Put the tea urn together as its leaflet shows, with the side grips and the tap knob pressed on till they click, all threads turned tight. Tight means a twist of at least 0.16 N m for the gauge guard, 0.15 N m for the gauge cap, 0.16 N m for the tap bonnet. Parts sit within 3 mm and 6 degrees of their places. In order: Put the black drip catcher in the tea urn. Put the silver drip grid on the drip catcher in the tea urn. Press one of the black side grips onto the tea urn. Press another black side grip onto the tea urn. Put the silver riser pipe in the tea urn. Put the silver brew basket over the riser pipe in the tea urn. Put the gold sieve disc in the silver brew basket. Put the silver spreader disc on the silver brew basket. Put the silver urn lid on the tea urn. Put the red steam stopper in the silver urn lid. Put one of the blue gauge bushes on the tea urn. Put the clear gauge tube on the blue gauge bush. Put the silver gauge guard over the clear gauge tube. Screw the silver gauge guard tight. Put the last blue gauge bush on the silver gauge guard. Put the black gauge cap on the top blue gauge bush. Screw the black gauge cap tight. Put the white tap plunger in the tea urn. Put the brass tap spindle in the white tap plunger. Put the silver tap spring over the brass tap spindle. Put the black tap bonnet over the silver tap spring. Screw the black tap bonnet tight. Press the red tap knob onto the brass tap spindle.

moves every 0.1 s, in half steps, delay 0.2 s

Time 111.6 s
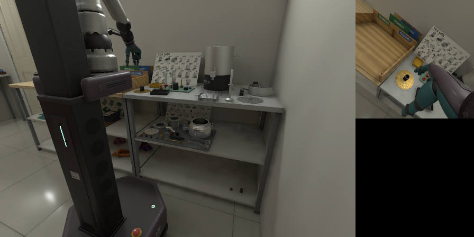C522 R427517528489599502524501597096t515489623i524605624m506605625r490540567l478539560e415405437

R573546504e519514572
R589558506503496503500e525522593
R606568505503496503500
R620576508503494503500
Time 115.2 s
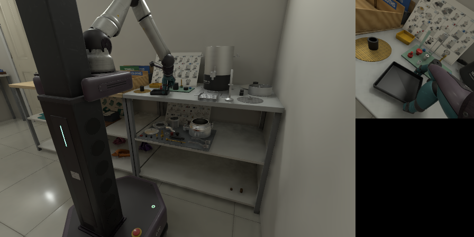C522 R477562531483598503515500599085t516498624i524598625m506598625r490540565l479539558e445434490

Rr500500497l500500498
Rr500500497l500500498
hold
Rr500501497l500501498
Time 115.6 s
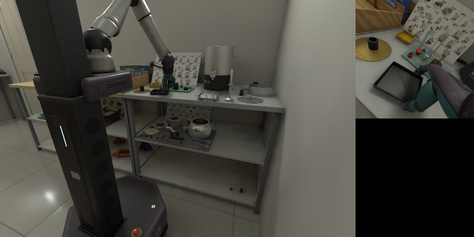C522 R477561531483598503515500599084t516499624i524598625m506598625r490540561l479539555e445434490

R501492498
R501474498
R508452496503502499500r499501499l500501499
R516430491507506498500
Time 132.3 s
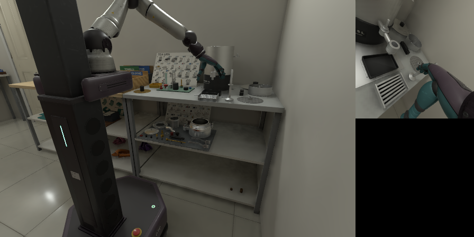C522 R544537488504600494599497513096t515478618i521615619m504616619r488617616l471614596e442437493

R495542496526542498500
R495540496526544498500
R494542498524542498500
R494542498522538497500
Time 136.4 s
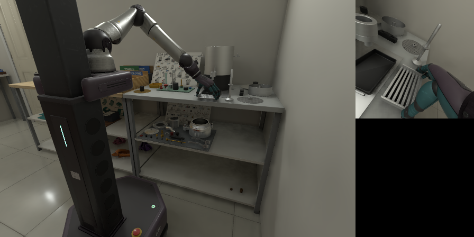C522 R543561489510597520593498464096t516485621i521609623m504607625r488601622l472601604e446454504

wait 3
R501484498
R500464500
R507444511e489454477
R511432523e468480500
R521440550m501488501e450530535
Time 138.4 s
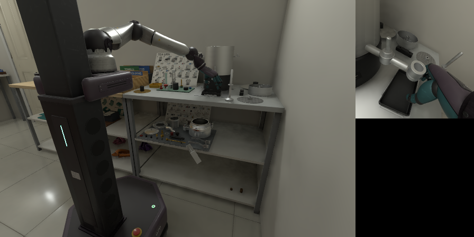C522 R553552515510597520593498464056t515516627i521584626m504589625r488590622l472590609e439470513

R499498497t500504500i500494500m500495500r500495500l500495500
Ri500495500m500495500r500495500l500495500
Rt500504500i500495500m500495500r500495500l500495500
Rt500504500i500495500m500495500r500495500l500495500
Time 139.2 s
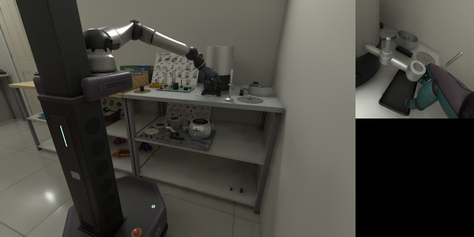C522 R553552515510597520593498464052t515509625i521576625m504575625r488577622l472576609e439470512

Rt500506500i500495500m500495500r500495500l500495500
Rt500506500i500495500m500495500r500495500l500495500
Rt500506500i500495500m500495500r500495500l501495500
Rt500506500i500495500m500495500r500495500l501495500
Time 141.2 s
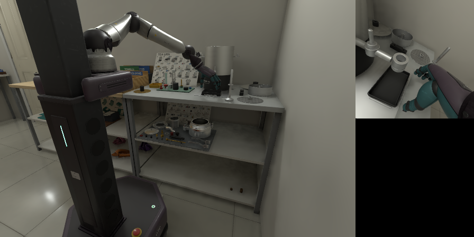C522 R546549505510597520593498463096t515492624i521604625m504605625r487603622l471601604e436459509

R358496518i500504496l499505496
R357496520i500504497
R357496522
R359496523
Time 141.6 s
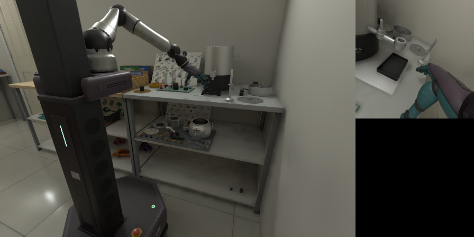C522 R524548505511597520593497464096t515478618i521613621m504616620r487617616l472611597e417453508

R359496523e335544468
R359496523501502503500e333552457
R359496523e336558441
R361496523
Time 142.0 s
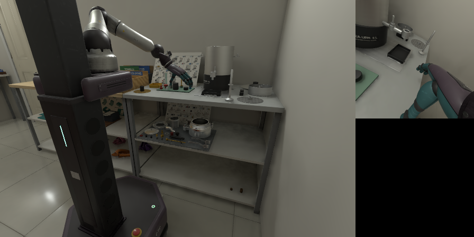C522 R501547509511597520593497464096t516478618i521615619m504616620r487617616l472611598e391456505

R366496521
R373496519
R393498516
R420498512
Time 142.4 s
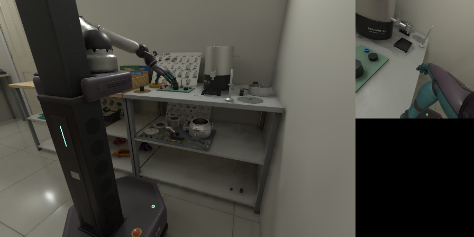C522 R478547513510597521593498463096t516478618i521615619m504616620r487617616l472611598e365465494

R451498508
R475498504
hold
hold
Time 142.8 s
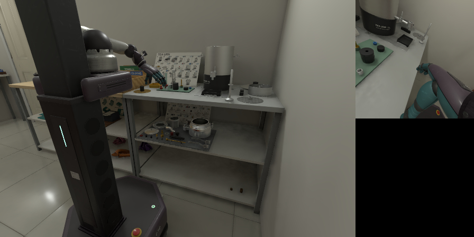C522 R463546515510597520593498463096t516478618i521615619m504616620r487617616l472611598e352470483

hold
hold
B496500500
B485499500
B469498500
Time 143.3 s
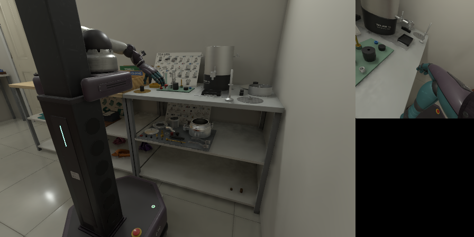C522 R461546515510597520593498463096t516478618i521615619m504616620r487617616l472611598e351471482

B455497500
B447496500
B443496500
B444497500
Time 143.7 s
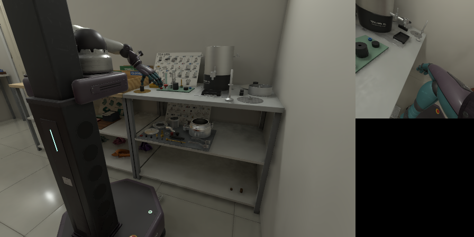C522 R458546504510597520593498463096t516478618i521615619m504616620r487617616l472611598e347470470

B449497499
B459497499
B472498500
B487500500
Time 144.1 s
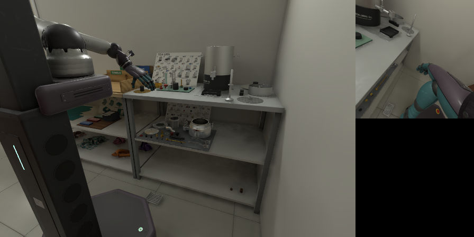C522 R450546481510597520593498463096t516478618i521615619m504616620r487617616l472611598e340471448

hold
hold
hold
hold
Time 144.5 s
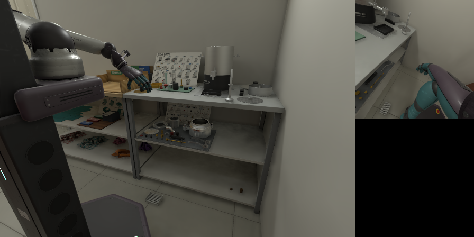C522 R447546474510597521593498463096t516478618i521615619m504616620r487617616l472611598e337471440

hold
hold
hold
hold
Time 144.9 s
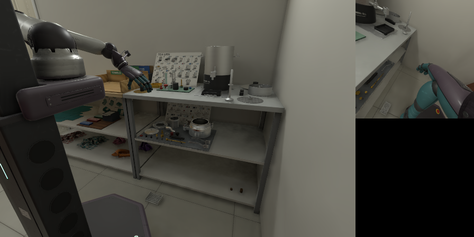C522 R447546474510597520593498463096t516478618i521615619m504616620r487617616l472611598e337471441

R501504498
R501510498e498512499
R501520498e498522499
R501528498e499532497
R501536498e499538497
R501542498e499546497
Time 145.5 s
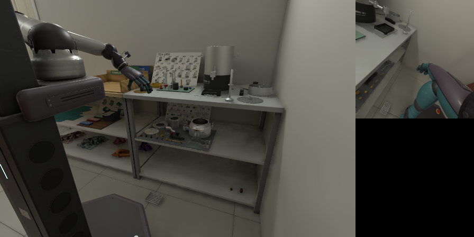C522 R447548474510597520593498463096t516478618i521615619m504616620r487617616l472611598e337472441

R501550496e500552500
R501558496e499556502
R501562496e501556503
R503560499e501556503
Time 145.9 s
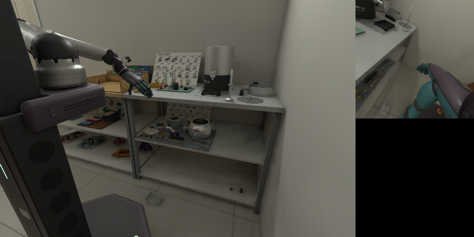C522 R447555474510597520593498463096t516478618i521615619m504616620r487617616l472611598e337479441

R503558499e500556500
R501558498e500558500
R501554498e498556499
R501552498e498554499
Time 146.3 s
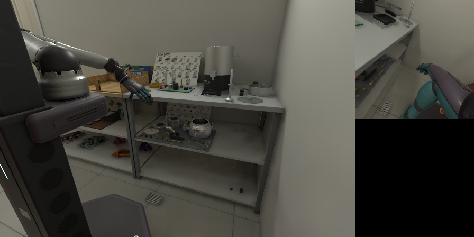C522 R448565474510597520593498463096t516478618i521615619m504616620r487617616l472611598e337488441

R501550498e498552499
R501548498e498550499
R501544498e499548497
R501548498e499552497
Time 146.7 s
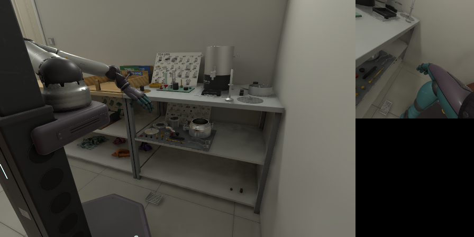C522 R447574474510597520593498463096t516478618i521615619m504616620r487617616l472611598e337497441

R501554498e499556497
R501558498e500560500
R501556498e500558500
R501554498e500556500
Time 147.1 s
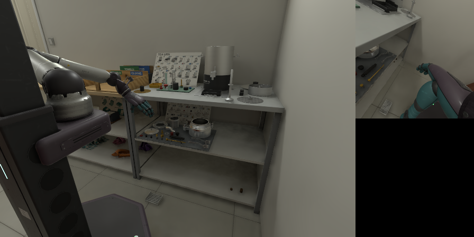C522 R447582474510597520593498463096t516478618i521615619m504616620r487617616l472611598e337505441

R501552498e500554500
R501552498e500552500
R501548498e500550500
R501544498e500548500
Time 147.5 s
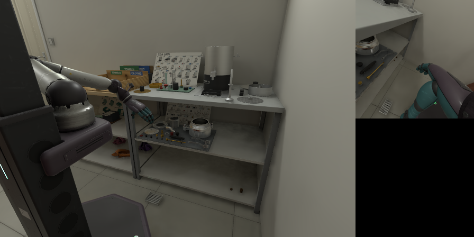C522 R447591474510597520593498463096t516478618i521615619m504616620r487617616l472611598e337514441

R501542498e500546500
R501542498e501544498
R501548498e500550500
R501548498e500548500
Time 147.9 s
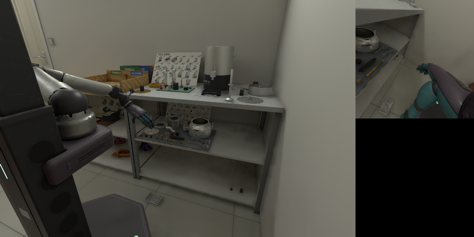C522 R447599474510597520593498463096t516478618i521615619m504616620r487617616l472611598e337522441

R501546498e500548500
R503546499e500546500
R503546499e501550498
R501550498e499554497
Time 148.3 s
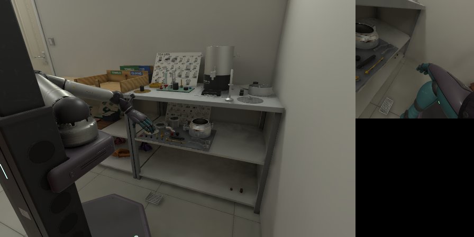C522 R447607474510597520593498463096t516478618i521615619m504616620r487617616l472611598e337530441

R501554498e499556497
R501556498e498558499
R501556498e500556500
R501554498e498556499
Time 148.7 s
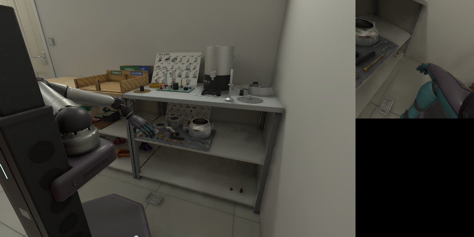C522 R448615474510597520593498463096t516478618i521615619m504616620r487617616l472611598e337538441

R501552498e498554499
R501550498e498552499
R501550498e500550500
R501548498e501550498
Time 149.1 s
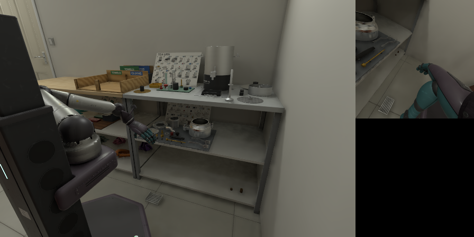C522 R448624474510597520593498463096t516478618i521615619m504616620r487617616l472611598e337547441

R501552498e500554500
R501550498e498554499
R500548500e498552499
R500548500e500550500
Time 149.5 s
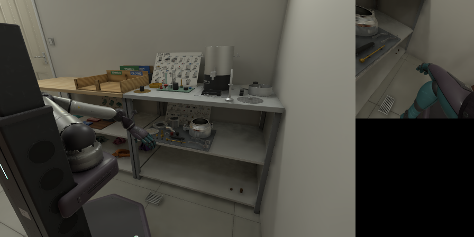C522 R448632474510597520593498463096t516478618i521615619m504616620r487617616l472611598e337555441

R500546500e501548498
R501542498e499550496
R501536498e498546495
R501528498e499536497
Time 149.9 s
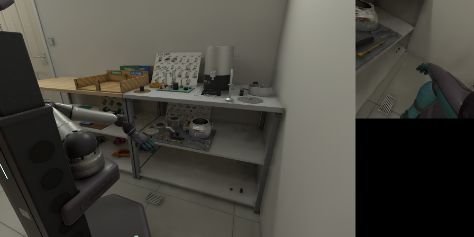C522 R447641474510597520593498463096t516478618i521615619m504616620r487617616l472611598e337564441

R501518498e499524497
R501510498
hold
hold
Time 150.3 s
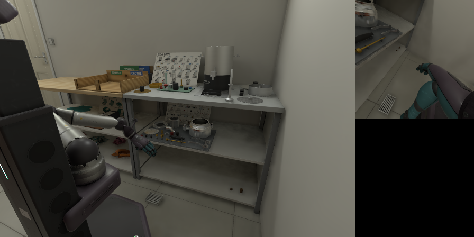C522 R448646474510597520593498463096t516478618i521615619m504616620r487617616l472611598e337570440

hold
R500504500
R500510500e500510500
R500520500e500522500
R501534498e500536500
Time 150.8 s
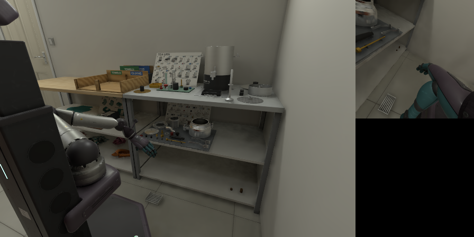C522 R448646474510597520593498463096t516478618i521615619m504616620r487617616l472611598e337571440

R501546498e500546500
R501560498e501556503
R501564498e501558503
R503564499e501560503
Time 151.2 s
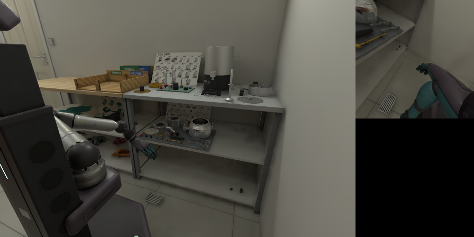C522 R447651474510597520593498463096t516478618i521615619m504616620r487617616l472611598e337575441

R502558501e500558500
R500560500e500560500
R500558500e500560500
R501558498e500560500
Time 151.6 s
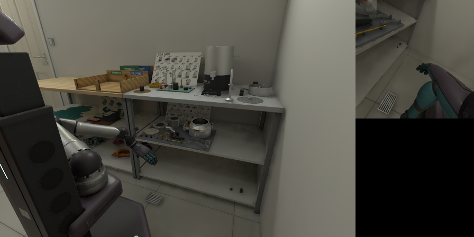C522 R448662474510597520593498463096t516478618i521615619m504616620r487617616l472611598e337585441

R501558498e500560500
R501558498e500558500
R501556498e500558500
R500556500e500556500
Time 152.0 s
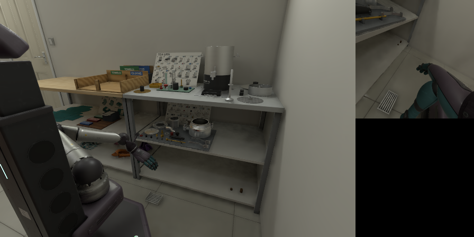C522 R448671474510597520593498463096t516478618i521615619m504616620r487617616l472611598e337594441

R500554500e498556499
R500552500e498554499
R501550498e498552499
R501546498e499550497
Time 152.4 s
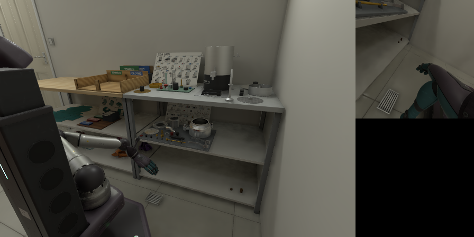C522 R448681474510597520593498463096t516478618i521615619m504616620r487617616l472611598e337604441

R501552498e500554500
R500552500e500554500
R500548500e498552499
R500538500e499546497
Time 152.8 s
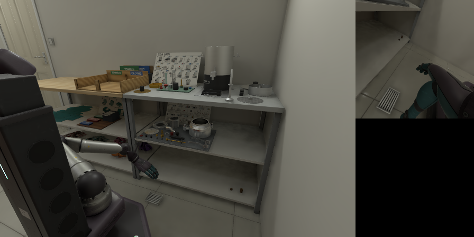C522 R448689474510597520593498463096t516478618i521615619m504616620r487617616l472611598e337612441

R501526498e498536495
hold
hold
R500500500
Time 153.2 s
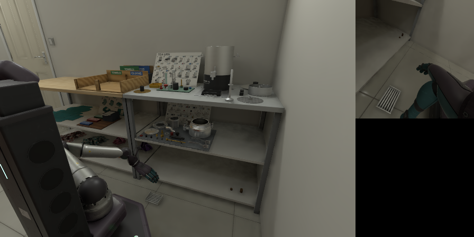C522 R448696474510597520593498463096t516478618i521615619m504616620r487617616l472611598e337620441

hold
hold
R501520503
R502544505
R503580510
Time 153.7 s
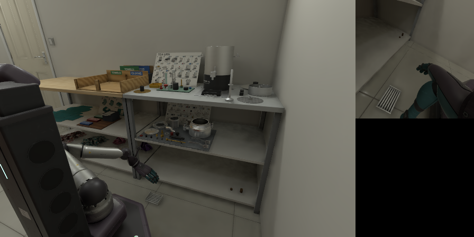C522 R448697474510597520593498463096t516478618i521615619m504616620r487617616l472611598e337621440

R504608514
R505630517e521574543
R507638517e522588541
R505638517
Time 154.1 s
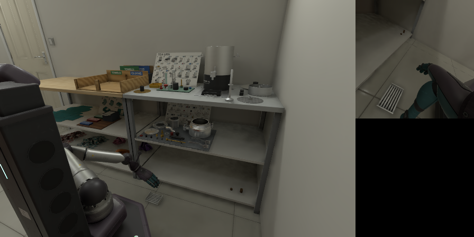C522 R448710476510597520593498463096t516478618i521615619m504616620r487617616l472611598e339626444

R504630514
R504602512
R504574508
R502542505
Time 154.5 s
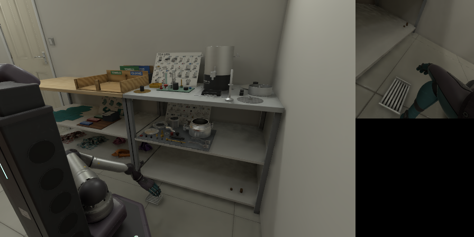C522 R449732479510597520593498463096t516478618i521615619m504616620r487617616l472611598e342640451

hold
hold
hold
hold
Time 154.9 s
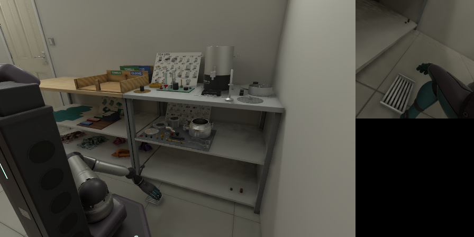C522 R449739480510597520593498463096t516478618i521615619m504616620r487617616l472611598e345646453

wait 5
R499500502
hold
hold
R500498500
hold
hold
R499510502
R499524504500502500500
R497544503
R497558501500502500500e505554498
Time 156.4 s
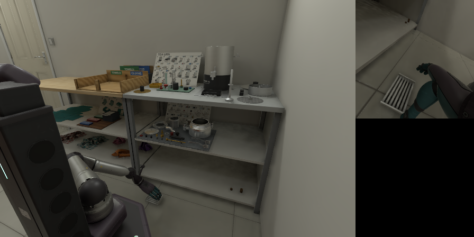C522 R449739480510597520593498463096t516478618i521615619m504616620r487617616l472611598e345646453

R500566500
R500566500
R500554500
R500540500
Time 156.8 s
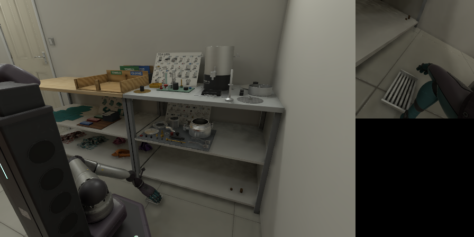C522 R449748480510597520592498462096t516478618i521615619m504616620r487617616l472611598e345654453

hold
hold
R500502500
Rt500506503i500494503m500494503r500494503l500492505
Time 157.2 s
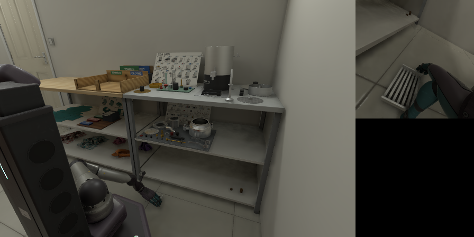C522 R449756480510597520592498461096t516478618i521615619m504616620r487617616l472611598e347659453

R500500500t500508504l500491506
Ri500494503m500495503r500495503
Rt499503502i500496503m500496503r500496503l500495502
Rt500500499i500501499m500495502r500496502
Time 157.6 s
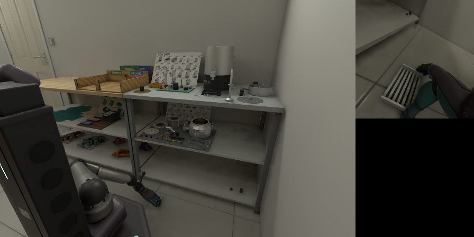C522 R449756480510597520592498461096t516482620i521611621m504611622r487612618l473602603e347660453

Ri500501499m500494501r500494502l500495502
Rt500510503i500495502m500498500r500494501l499506497
Rt500519506i500491504m500497501
Rt500527507i500487505m500494501
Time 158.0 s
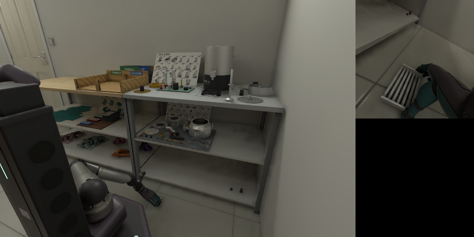C522 R449756480510597520592498461096t515482620i521611621m504607625r487607621l473594607e347660453

Rt500527506i500486504m500492501
Ri499485504
hold
Rm500491501
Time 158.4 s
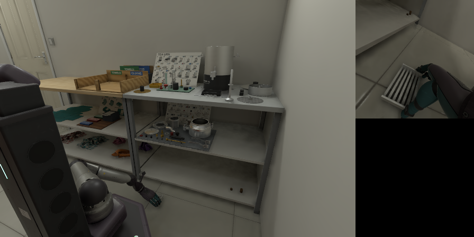C522 R449756481510597520592499462096t515485622i521610622m504608625r487603622l473599605e347659453

hold
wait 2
R501486498
R501468498
R501438498e486466493
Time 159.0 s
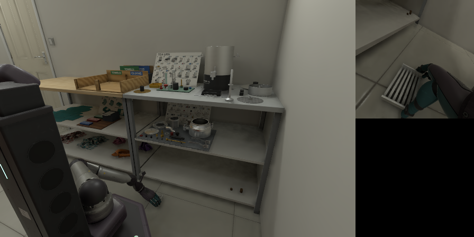C522 R449756481509597520592499462096t515485622i521610622m504608625r487603622l472600605e347658453

R499412496e480444491
R498386493e475424487
R497368490
R496358488
